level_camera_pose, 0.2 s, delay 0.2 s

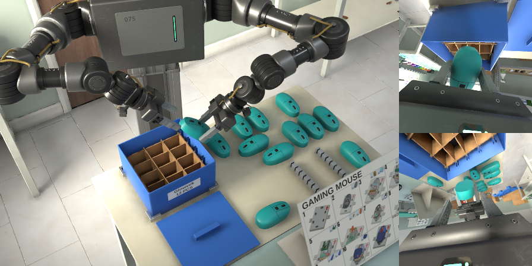R -98 972 969, 69 71 13, -18 0 98, 68. L -15 1045 983, -70 70 -12, 18 0 -98, 60. Base. Camera 2078, -2 73 68, 100 2 0
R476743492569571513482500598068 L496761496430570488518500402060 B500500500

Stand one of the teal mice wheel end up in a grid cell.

R482750493570570513482500598068 L496761496430570488518500402050
